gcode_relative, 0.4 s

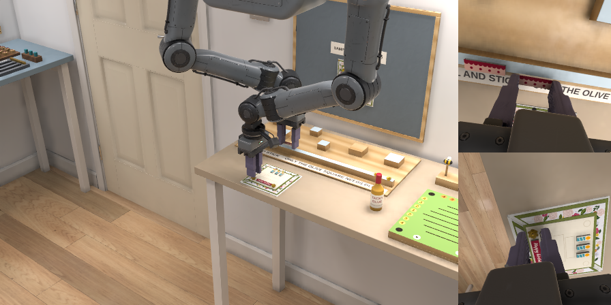R 76 105 37, 0 1 -100, 100 0 0, 19. L 256 101 58, 1 0 -100, 2 -100 0, 41. Base. Camera -1145 -850 963, 66 57 -48, 64 -77 -4

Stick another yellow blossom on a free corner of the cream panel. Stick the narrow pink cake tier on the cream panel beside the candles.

T1 G91 G1 X6.4 Y-84.4 Z27.0 A0.0 B0.0 C0.0 S27.5
T2 G91 G1 X-29.8 Y35.0 Z7.4 A-0.1 B0.2 C-0.2 S37.4
